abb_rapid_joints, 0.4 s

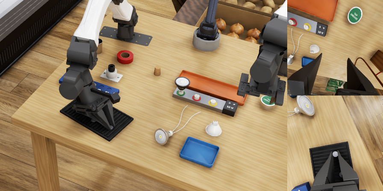R joints 1 42 78 51 66 112, 547 -189 20, 14 40 -91, 94 -33 0, 15. L joints 13 21 78 77 90 12, 389 216 125, 7 -2 -100, 1 100 -2, 75. Camera 1507 140 1054, -72 -18 -67, -28 96 6
T_ROB_R: MoveAbsJ [0.7,42.1,78.3,50.7,66.4,111.9], vmax, fine, tool0;
T_ROB_R: g_MoveTo 15.3;
T_ROB_L: MoveAbsJ [12.8,20.8,78.4,76.8,90.0,12.4], vmax, fine, tool0;
T_ROB_L: g_MoveTo 75.0;

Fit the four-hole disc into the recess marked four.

T_ROB_R: MoveAbsJ [0.5,40.6,77.4,53.1,66.6,111.9], vmax, fine, tool0;
T_ROB_R: g_MoveTo 14.7;
